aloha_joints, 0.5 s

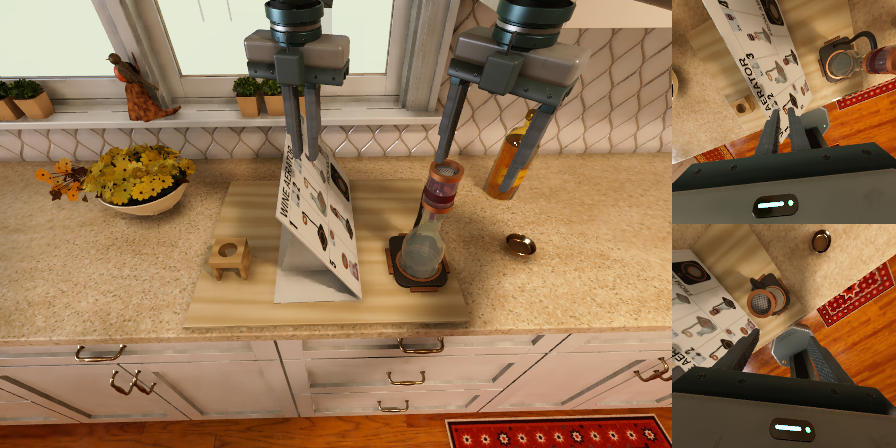R joints 110 39 -85 110 -69 100 -66, 527 -174 353, 0 0 -100, -64 -77 0, 90. L joints 122 23 -107 97 -62 84 -122, 580 80 338, 0 0 -100, -18 -98 0, 16. Torso joints 815. Base. Camera 137 4 626, 69 4 -72, 6 -100 0
[2.122, 0.408, -1.864, 1.694, -1.078, 1.464, -2.135, 0.12, 1.927, 0.674, -1.488, 1.922, -1.202, 1.751, -1.151, 0.70, 0.815, 0.000, 0.000, 0.000]

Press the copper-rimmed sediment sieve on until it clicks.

[2.121, 0.407, -1.865, 1.692, -1.079, 1.464, -2.136, 0.12, 1.948, 0.713, -1.462, 2.021, -1.151, 1.755, -1.081, 0.70, 0.815, 0.000, 0.000, 0.000]
